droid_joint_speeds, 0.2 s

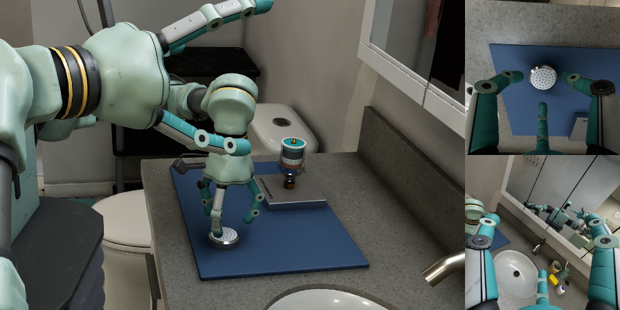R joints 97 51 -34 140 -129 83 -58, 395 -104 487, 71 70 -7, 70 -71 -1, 142, tips 0 -82 147, 71 41 147, -71 41 147. L joints 61 59 -49 126 -150 144 142, 388 309 63, 0 0 -100, -75 66 0, 70, tips 0 43 146, 37 -21 146, -38 -22 147. Torso joints 313. Base. Camera 441 -700 675, -4 90 -43, 99 8 6

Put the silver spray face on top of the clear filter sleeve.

[-0.01, 0.00, 0.00, 0.01, 0.00, 0.00, 0.00, 0.00, 0.000, 0.000, 0.000, 0.000, 0.000, 0.000, 0.000, 0.000, 0.000, -0.22, 0.04, -0.01, 0.00, 0.01, -0.29, 0.12, 0.55, 0.000, -0.020, -0.005, -0.027, 0.016, -0.005, 0.024, 0.015, -0.005, 0.002, 0.000, 0.000, 0.00]
